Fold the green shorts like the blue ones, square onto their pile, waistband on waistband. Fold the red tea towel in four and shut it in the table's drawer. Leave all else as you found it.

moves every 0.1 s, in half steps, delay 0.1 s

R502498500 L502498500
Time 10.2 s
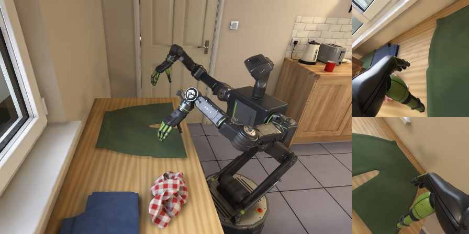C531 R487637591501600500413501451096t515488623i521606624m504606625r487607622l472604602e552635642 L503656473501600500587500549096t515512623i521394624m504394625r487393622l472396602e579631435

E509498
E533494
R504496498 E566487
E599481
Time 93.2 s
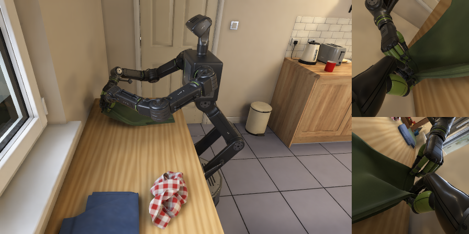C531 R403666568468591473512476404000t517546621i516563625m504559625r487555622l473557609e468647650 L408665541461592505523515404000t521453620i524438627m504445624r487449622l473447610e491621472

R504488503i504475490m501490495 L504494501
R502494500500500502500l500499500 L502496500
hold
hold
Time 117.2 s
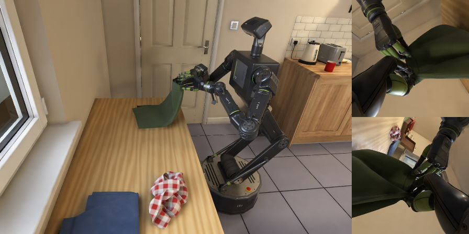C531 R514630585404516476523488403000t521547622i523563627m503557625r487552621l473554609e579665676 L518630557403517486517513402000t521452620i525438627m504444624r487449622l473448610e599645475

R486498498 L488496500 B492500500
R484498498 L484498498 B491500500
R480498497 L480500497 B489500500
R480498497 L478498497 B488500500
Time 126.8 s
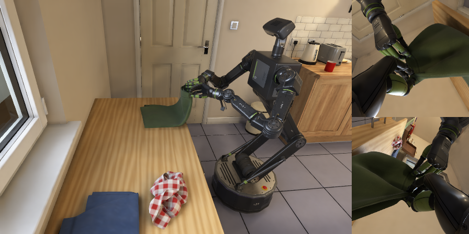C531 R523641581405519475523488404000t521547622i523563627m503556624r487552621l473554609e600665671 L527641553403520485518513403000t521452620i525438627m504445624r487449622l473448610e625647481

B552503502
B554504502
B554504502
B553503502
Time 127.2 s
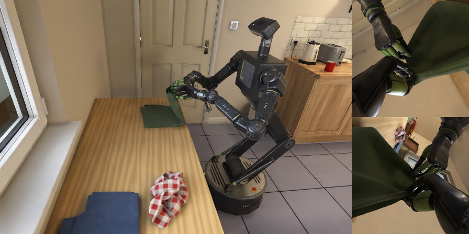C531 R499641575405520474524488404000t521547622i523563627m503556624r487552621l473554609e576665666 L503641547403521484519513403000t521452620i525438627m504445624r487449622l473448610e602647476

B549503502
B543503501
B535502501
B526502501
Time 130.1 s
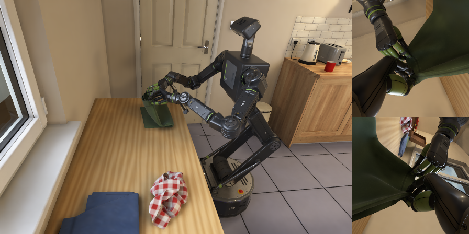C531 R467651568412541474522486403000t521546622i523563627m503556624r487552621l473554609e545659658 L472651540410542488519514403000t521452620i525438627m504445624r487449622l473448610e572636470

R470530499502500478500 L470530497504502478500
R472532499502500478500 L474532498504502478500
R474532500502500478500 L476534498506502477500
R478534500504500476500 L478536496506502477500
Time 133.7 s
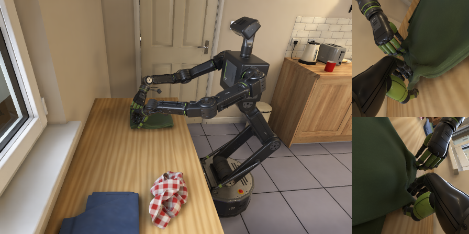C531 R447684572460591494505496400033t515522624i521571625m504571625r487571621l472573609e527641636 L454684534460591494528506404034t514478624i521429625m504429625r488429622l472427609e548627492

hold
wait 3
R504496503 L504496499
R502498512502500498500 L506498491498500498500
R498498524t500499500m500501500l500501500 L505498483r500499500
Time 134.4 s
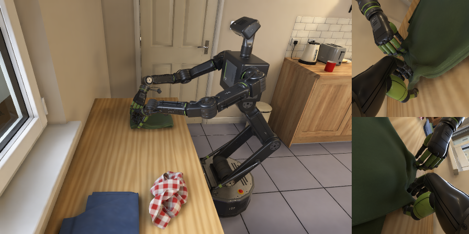C531 R447684573460592494505496400032t515523624i521571625m504570625r487571621l472573609e527640637 L455684533461592493528505404033t515477625i521429625m504429625r488429622l472427609e548626491

R497498528502502498500 L506498479496498497500
R499498528504502499500i500501500r500501500 L506498477t500501500i500499500m500499500l500499500e499490496
R499498528504502499500 L506498479496498497500
R497498528504502499500t500499500m500501500l500501500 L506498477496498497500r500499500
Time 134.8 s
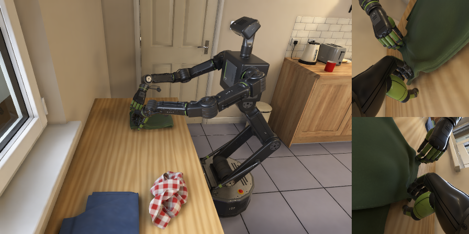C531 R446684579461592497504499400034t515523624i521572625m504571625r487572622l472574609e527640639 L455684528462592491529502404034t515478625i521428625m504429625r488428622l472426609e549625489

R497500528 L506498479496498497500
R497500528504500499500r500501500 L504498478m500499500
R499498528504502499500 L506498479498498498500
R499494530502502498500t500497500i500502500m500502500r500503500l500503500 L508496477499498496500t500503500i500497500m500497500r500497500l501497500
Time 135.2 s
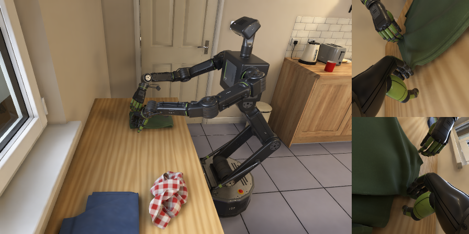C531 R445685585462593500503502400035t515522624i521573626m504572625r487573622l472574609e527639642 L456685523464593489530500405035t515478625i521428625m504428625r488427622l472426609e550624488

R506478536497506491500 L516478478503494492500
R512458538492508487500t500495501i500505500m500504500r500504500l500504500 L523458482512490490500t501505500i500496500m500496500r500496500l500495500
R516450539490510484500i500503500 L530450481514488488500i500497500
R518452539490512484500t500497500m500503500l500502500 L531452483514488488500r500498500
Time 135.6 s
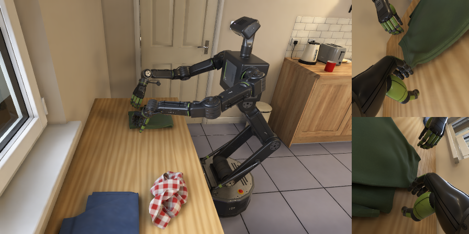C531 R447678593470595498498497400044t515517625i521577626m504576625r487577622l472578609e527638648 L461678518472596493537504407043t515482625i521424625m504424625r488423622l472421609e553621482

R524458540492518485500 L532458491512482488500m500499500
R532466542496524485500r500501500l500502500 L536466502508476487500t500501500i500499500m500499500r500499500l500499500e520470467
R534472540498526486500m500501500 L539470509506474487500
R536472542498526486500t500499500i500501500r500502500 L541472507504472487500t500502500i500499500m500499500r500498500l500499500
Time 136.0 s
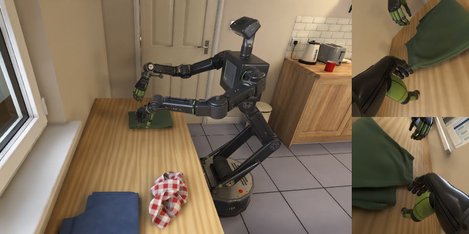C531 R453670602481598499481495402046t515516624i521577626m504577625r487578622l472580609e530639659 L468670518481598496552506415046t515483625i521423625m504423625r488422622l472420609e558615474

R536470542498526488500 L541472507504472487500
R534472540498528486500i500501500m500501500l500501500 L541470507506474489500i500499500m500499500l500499500
R534470540498528486500t500499500i500501500 L541470507506474487500
R534470540498526486500t500499500i500501500m500501500 L540472505506472487500t500501500i500499500m500499500l500499500
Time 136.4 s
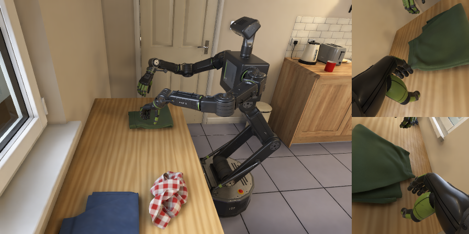C531 R461664611491600500460497408048t515515624i521578626m504579625r487579622l472581609e535639669 L477664519491600497569504428048t515485625i521422625m504422625r488421622l472419609e563609468

R534470542498526486500 L540472505506472487500
R532474540498524488500 L536472506506476489500
R520484524499516492500 L522482504503484492500
L510494502
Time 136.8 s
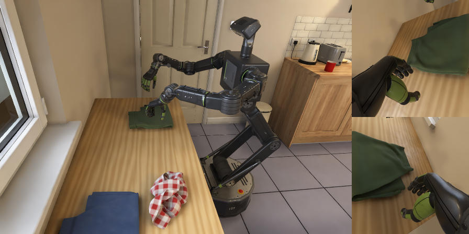C531 R467659619500600500445500416049t515515624i521579626m504579625r487579622l472581609e538638676 L485659520499600500581501441049t515486625i521421625m504421625r488421622l472419609e567605464

hold
hold
R502496500
hold
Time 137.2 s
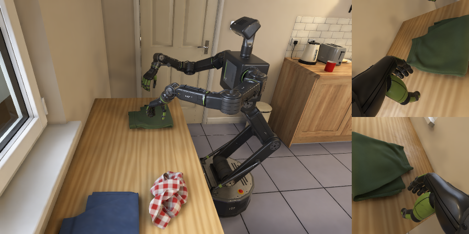C531 R467660619500600500445500417049t515515624i521579626m504579625r487579622l472581609e538638676 L485660520500600500581500441049t515486625i521421625m504421625r488421622l472419609e567605465

R504496501 L504496501
R504496499 L504496501
hold
hold
R513502494498506502500t500499500i500501500m500501500r500501500l500501500 L510504512500494502500i500499500m500499500r500499500l500499500e500494500
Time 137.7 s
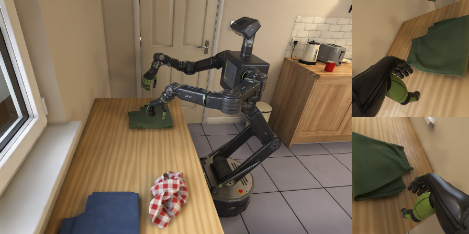C531 R467659619500600500445500417049t515515624i521579626m504579625r487579622l472581609e538638676 L485659520500600500581500441049t515486625i521421625m504421625r488421622l472419609e567605464

R525510486497512504500t500498500i500502500m500502500r500502500l500502500 L518510523502488502500t500502500i500498500m500498500r500498500l500498500e502492498
R538520480497520506500 L528518537501480504500
R549524474495526505500t500498500i500502500m500502500r501502500l500502500 L537524547501474506500t500502500i500498500m500498500r500498500l500498500
R554524470495528505500 L540524551503474507500
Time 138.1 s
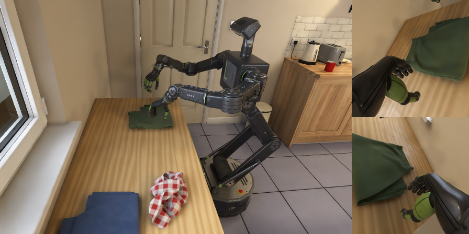C531 R473663615497600498435497424052t515513624i521580626m504581625r487581622l472583609e545643680 L489663527497600500587502451053t515487625i521420625m504419625r488419622l472417609e568604464

R552526468495530505500t500498500i500502500m500502500r500502500l501502500 L538528551505472507500t500502500i500498500m500498500r500498500l501498500
R550528470495530505500 L536528551503472507500m500499500
R552528468495528505500t500498500i500502500m500502500r500502500l500502500 L536526553503472507500t500502500i500498500m500498500r500498500
R554528468495528505500r500502500 L536526553503472509500m500499500l500499500
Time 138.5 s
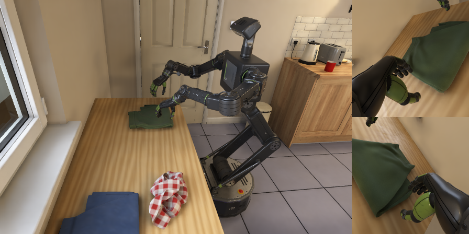C531 R484669609492600496420491440056t514511624i521582626m504583625r487583621l473585609e552651681 L497669538492600501595508470056t515489625i521418625m504418625r488417622l473415609e564610467

R552526470495528505500t501498500i500502500 L537524549503472507500m500499500
R540520476497522504500m500501500 L530518539503476507500t500501500
R529514483497516504500 L521514530503484505500
R516506490 L512508516502492502500
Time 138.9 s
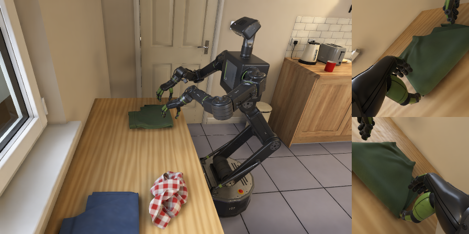C531 R494674603488599494411487457059t515510624i521584626m504584625r487584621l472587609e557658678 L504674548486599501598514489058t515490625i521417625m504417625r488416622l473414609e560618473

R507500497500502500500
hold
hold
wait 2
R500500500
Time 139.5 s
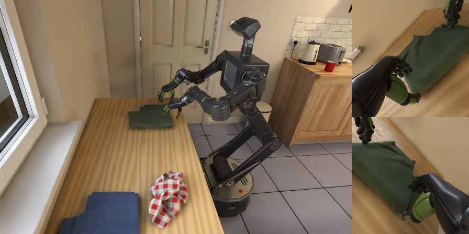C531 R495675602487599494410486459060t515509624i521584626m504584625r487584621l472587609e557658678 L504675549486599502599514491058t515490625i521417625m504417625r488416622l473414609e559619473

R500502498 L500500498
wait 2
R502498500
hold
R504512499 L501512504
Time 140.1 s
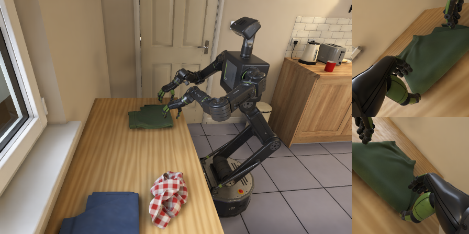C531 R495675602487599494410486459060t515509624i521584626m504584625r487584621l472587609e557658678 L504675549486599501599514491058t515490625i521417625m504417625r488416622l473414609e559619473

R505538493500502502500 L500538512e491518517
R506548491500504502500 L500548514500500502500
R505534495 L499534508
R504520499 L500520500
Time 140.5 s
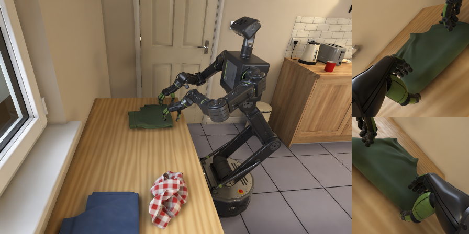C531 R495683601487599494409486460060t515509624i521584626m504584625r487584621l472587609e561661677 L504683551486599501599514491059t515490625i521417625m504417625r488416622l473414609e558624476

R502516500 L502514500
R502516500 L504516501
R502516500 L502516500
R502512500 L502512500
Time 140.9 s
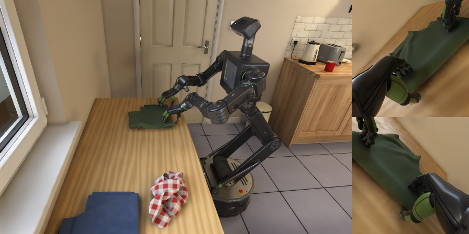C531 R496687601487599494409485460060t515509624i521584626m504584625r487584621l472587609e563662677 L504687551485599501598515491059t515490625i521417625m504417625r488416622l473414609e558626477

R502506500 L502506500
hold
hold
R500506500t500504500i500499500m500499500r500495500l500494500 L498502498t501497500i500502500m500501500r500506500l500507500
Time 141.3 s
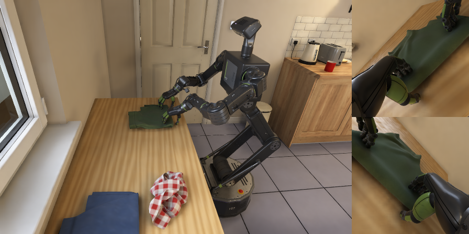C531 R496687601487599494409485460060t515509624i521584626m504584625r487584621l472587609e563662677 L504688551485599501598515491058t515490624i521417625m504417625r488416622l473414609e558626477

R498504498500500502500t500512500i499495500m500497500 L496502499500500502500t501489499i499506500m500503500
R496504497t501525497i499488499m500494499 L496502499t502475496i499513499m500507499l500505500
R494504497499500504500t502530495i499485499m500492499r500497500l500498500 L496502499501500504500t502471494i499515498m500509498r500503500l500503500
R496502497t503533490i500480497m501488498r500494500l500496500 L496500499t502472492i500518497m500511498r500506500l500505500
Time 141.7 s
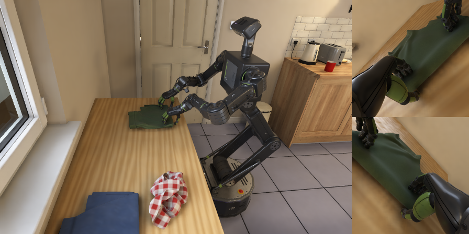C531 R495688600486599494409485460038t515525623i521577625m504580625r487580621l472581609e563663676 L503688551484599501598516491036t516474623i521425625m504421625r488422622l473420609e559627477

R500500498497500504500t499488502i501500500m500496501r500496500l500497500 L498498500499500504500t499512503i501498501m500503501r500502500l500502500
R500500500t498489504i501500500m500500501r500492500l500493500 L500498500499500504500t498511504i500498501m500499501r500507500l500506500
R498500500499500504500t499490504i500499500m500501501r500493500l500493500 L500500502501500504500t498509504i500499501m500498501r500506500l500506500
R496500497499500504500t500500501i500499500r500496500l500496500 L496500501501500504500t499500500i500501500r500504500l500504500
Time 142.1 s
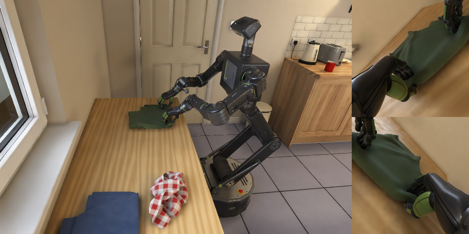C531 R494688600483598493410482461030t515527623i521571625m504574625r487573622l472575609e564663676 L502688551481598502598519491031t516473624i521429625m504426625r488428622l472426609e559628477

R496500497497500504500t500495501i500500501m500496501 L496500499t500503501m500504501l500499500
R496500497497500504500t500503500i500499500m500499500r500498500l501498500 L496498499499500504500t500496499i500502500m500502500r500502500l500502500
R498502498499500504500t501511497i500495499m500497499 L496498499501500506500t501487497i500506499m500503499
R498502498499500506500t502523493i499489497m500495498r500497500l500497500e503500505 L498500502501500506500t502474491i500512497m500506498r500503500
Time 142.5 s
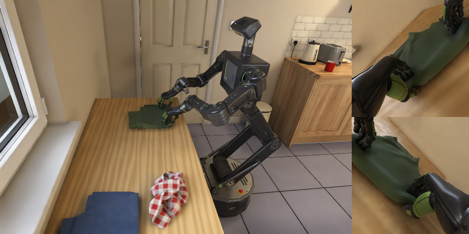C531 R493688599480598491411478461027t515528624i521569625m504571625r488569622l472571609e564663676 L501688551478598502597522491027t515472624i521432625m504428625r488431622l472429609e559629477

R496500497497500508500t503527489i499486496m500493498r500498500l500498500 L498500500501500506500t504469487i499516495m500508498l500502500
R498498500497500508500t503527487i499484495m500491498r500498500l500497500 L498500500501500508500t503473487i499517494m500509497r500503500l500503500
R500500500497500506500t502522489i500484495m500492498r500497500 L498500500501500508500i499517494m500507498l500503500
R498500500497500506500t503522489i500482494m500492498l500497500 L500502500501500506500t502480490i500519494m501507499r500503499l500503500
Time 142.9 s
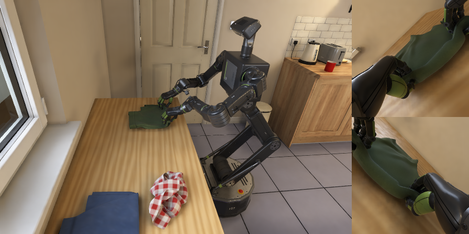C531 R492688599475596489412473461006t517545619i520565624m504567624r488567622l473568609e566664677 L499688552473596503596527491004t517454618i520435624m504434623r488434622l472432609e560630477

R496500499497500506500t503522488i500480494m501492498r500497500l500497500 L498500498499500504500t503480489i500520493m501507498r500503499l500503500
R496500499t502523487i499479493m501491497r500497500l500497500 L496500497t503479488i500521493m501508498r500503500
R496498499t502523487m501491497r500496500 L496500499t503478487i499522492m500509497r500504500l500503500e495496503
R494498497t502524486i499478492m500490497l500498500 L496500499e493492503
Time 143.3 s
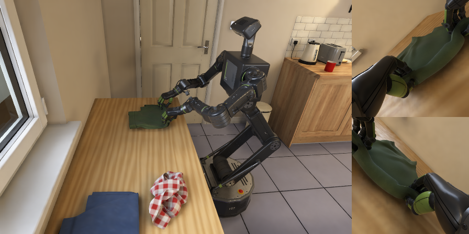C531 R491688598472595487413470461005t518545620i520565625m504566624r487564622l472564609e566664677 L499688552470595503595530491003t518453619i522436625m505436624r488437622l472436609e560630477

R494498497 L496500499t502477487l500502500
Rt503525486 L496500499i499522492r500502500
R498498500i500477492r500498500l500499500 L498498500
Rm501490497 Lt503476487m500509497
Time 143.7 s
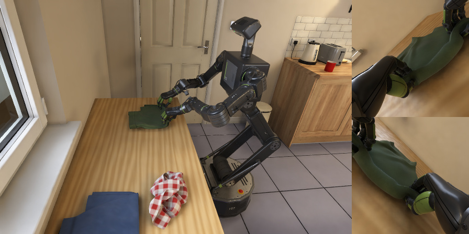C531 R490688598473595487413470461004t518545620i520565625m504565624r487562622l472563609e566664677 L498688552470595503595530491002t517453619i521436625m504436624r487439622l472438609e559630477

R498500500r500497499l500499500 Li499523492r500502499l500501500
Rt502526485i499477491l500499500 Lt503476486i499523491
Rt502527485m500490496l500499500 Lt503475485i499524490m501510496r500503499l500502500
Ri499476491l500499500
hold
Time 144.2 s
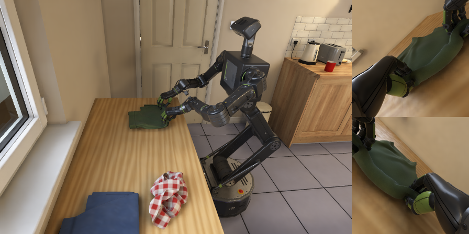C531 R490688598472595487413470461004t519545620i522564626m504564625r487561622l472561609e565664677 L498688552470595503595530491002t517453620i520436625m504437624r487440622l472440609e559629477

Rm500489496r500498500l500499500 Li500524491
Rt501528484r500497500
hold
Rl500499500 Lt503474485
Li498524490m500510496r500503500
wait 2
Rm501488495 Li499525490l500501500
hold
Lm501510496
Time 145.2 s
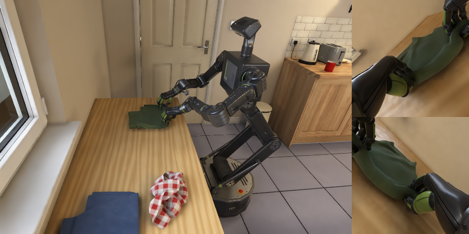C531 R490688598472595487413470462004t520545621i525564626m505564625r487560622l472559609e565664677 L497688552470595503595530491002t517453620i519436626m503437625r487441622l472441609e559629477

Ri495476490 L500502498500498500500
hold
hold
Ri501475490
hold
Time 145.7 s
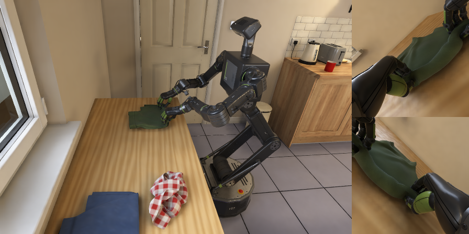C531 R490687598472595487413470461003t518545621i518565626m504563625r487559622l472559609e565664677 L497688552470595503595530491002t517453620i519436626m504437625r487441622l472441609e559630477

hold
hold
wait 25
R502498500 L500498498
R500488500 L498488498
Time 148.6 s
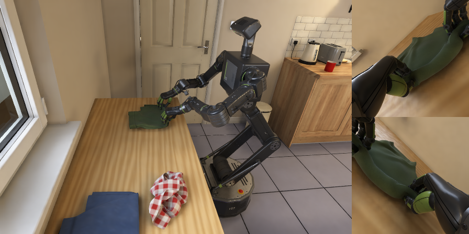C531 R490687598472595488413470462003t520545621i524564626m505563625r487559622l472559609e565664677 L497687552470595503595530491002t517453620i519436626m504437625r487441622l472441609e559630477

R496474499 L496476497
R492456499 L494458497
R492444499 L492444497m501510496
R492440499502500498500 L490440498e491462494
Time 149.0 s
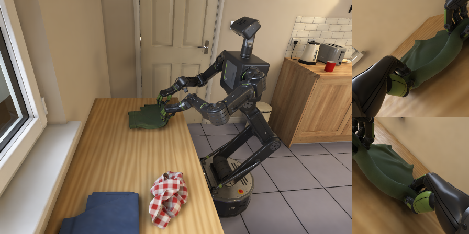C531 R488679598473595488413470462003t520545621i524564626m505563625r487559622l472559609e561662676 L496679551470595503595530492002t517453620i519436626m504437625r487441622l472441609e558625476

R490440498 L490440498t503473484
R486440498 L487440496500500498500
R482440497 L485442495
R480440497 L482442497
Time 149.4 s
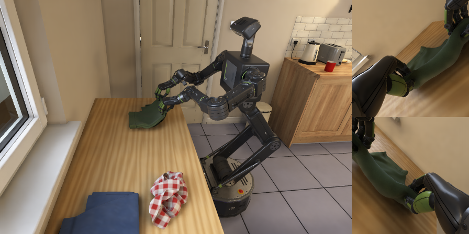C531 R484667598474596489412471461003t520545621i524564626m505563625r487559622l472559609e553658674 L492667551471596503595529491002t517453620i519436626m504437625r487441622l472441609e557618475

R482442497 L482442497e491462503
R482444497 L482444497
R482444499 L482444497
R482444499 L482444497
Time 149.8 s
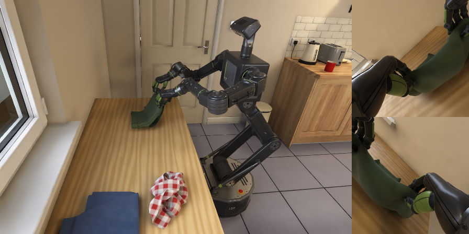C531 R480655597474596489413471461003t520545621i524564626m505563625r487559622l472559609e546653671 L488655550471596503595529492002t517453620i519436626m504437625r487441622l472441609e556610476

R482442497 L482442497
R482442497 L483442495498500502500
R482442497498502502500e480484489 L482444497e495464505
R480442497e470468487 L480444497500500502500
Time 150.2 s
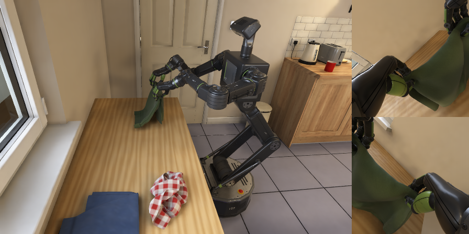C531 R475643596473596488412471462003t520545621i524564626m505563625r487559622l472559609e539648667 L483643549471596502595529491002t517453620i519436626m504437625r487441622l472441609e555603476

R478444496499500504500 L480444497501500504500
R480446497499500504500 L481446495501500504500
R480442497499500504500 L478442496499500506500
R480444497499500504500 L478444496499500506500
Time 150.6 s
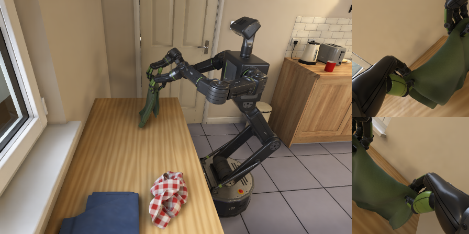C531 R470631596471595487413469462003t520545621i524564626m505563625r487559622l472559609e533640664 L478631549468595503594532491002t517453620i519436626m504437625r487441622l472441609e554598477

R480446497497500506500 L481446495e496472510
R478444496497500506500 L481444495501500504500e496474510
R478444496 L480444497501500506500e496476510
R480444497499500504500 L478444496
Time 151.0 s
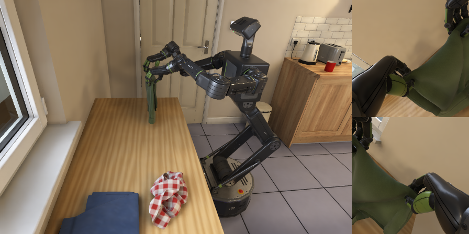C531 R465619595469594486414466462003t520545621i524564626m505563625r487559622l472559609e528633660 L473619548465594503593535491001t517453620i519436626m504437625r487441622l472441609e554592479

R480446497497500506500 L478446496499500504500
R484456497 L484456497501500504500
R490466498499500504500 L490468498
R496482499 L498482498500498502500
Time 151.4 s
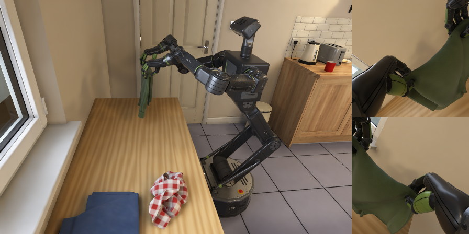C531 R461610594466593485415463463003t520545621i524564626m505563625r487559622l472559609e525628658 L468610547463593504593537491002t517453620i519436626m504437625r487441622l472441609e553589481

hold
hold
R504496499
hold
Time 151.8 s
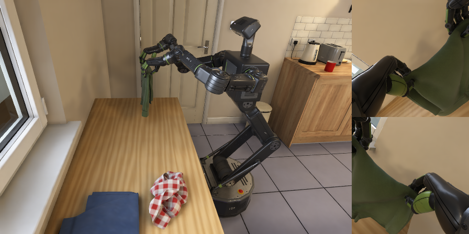C531 R460610594466593485415463463003t520545621i524564626m505563625r487559622l472559609e525628657 L468610547463593503592537492001t517453620i519436626m504437625r487441622l472441609e553589481

hold
hold
hold
L502496500
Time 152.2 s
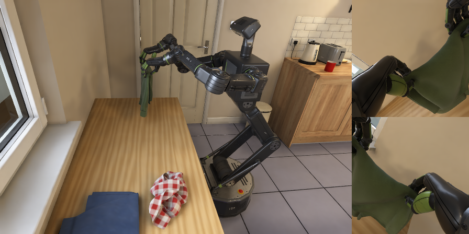C531 R460610594466593485415462463003t520545621i524564626m505563625r487559622l472559609e525628657 L468610547463593503592537492001t517453620i519436626m504437625r487441622l472441609e553589481

hold
hold
hold
hold
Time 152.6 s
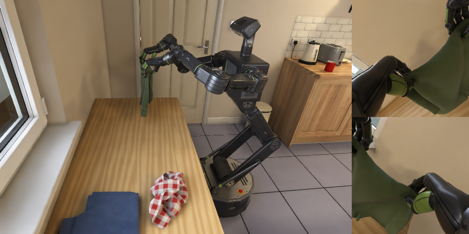C531 R460610594466593485415462463003t520545621i524564626m505563625r487559622l472559609e525628657 L468610547463593503592537492001t517453620i519436626m504437625r487441622l472441609e553589481

hold
hold
hold
hold
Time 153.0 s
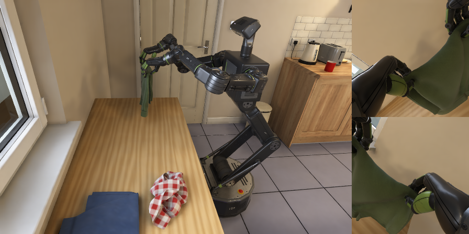C531 R460610594466593485415462463003t520545621i524564626m505563625r487559622l472559609e525628657 L468610547463593503592537492001t517453620i519436626m504437625r487441622l472441609e553589481

hold
hold
hold
hold
